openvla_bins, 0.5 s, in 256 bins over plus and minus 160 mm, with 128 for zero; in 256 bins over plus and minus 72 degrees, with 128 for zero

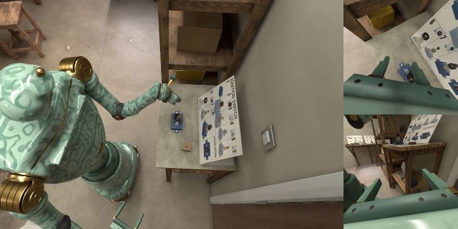R -209 509 1075, 47 -77 43, 87 35 -34, 110. L 17 -100 1097, 36 2 93, 70 66 -28, 60. Base. Camera 1939, 2 -41 -91

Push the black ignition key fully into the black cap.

128 128 128 128 128 128 255 121 109 141 128 138 146 140 128 128 128
